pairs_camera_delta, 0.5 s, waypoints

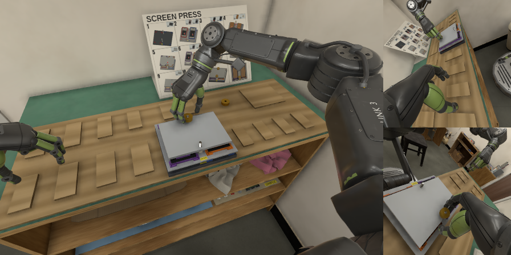R -6 -44 583, 0 70 71, -77 45 -44, 45, tips 15 17 124, 24 79 126, 6 77 126, -10 41 66, -21 39 59. L -339 88 414, 0 70 72, -77 46 -45, 70, tips 15 -5 125, 24 -89 125, 6 -90 125, -10 -40 66, -22 -39 59. Base. Head -19 46. Camera 465, 0 -70 -72

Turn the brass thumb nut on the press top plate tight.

R: position x=-5 y=-10 z=+10 rotation rx=+0.1 ry=+0.2 rz=+0.1 grip=-4 thumb thumb_x=+0 thumb_y=+0 thumb_z=+0 index index_x=-1 index_y=-7 index_z=-1 middle middle_x=+0 middle_y=+0 middle_z=-1 ring ring_x=+0 ring_y=+0 ring_z=+0 little little_x=+0 little_y=+0 little_z=+0 | L: position x=+0 y=+0 z=+0 rotation rx=-0.1 ry=+0.0 rz=+0.0 thumb thumb_x=+0 thumb_y=+0 thumb_z=+0 index index_x=+0 index_y=+0 index_z=+0 middle middle_x=+0 middle_y=+0 middle_z=+0 ring ring_x=+0 ring_y=+0 ring_z=+0 little little_x=+0 little_y=+0 little_z=+0 | base forward=+0 left=+0 turn_left=+0.0
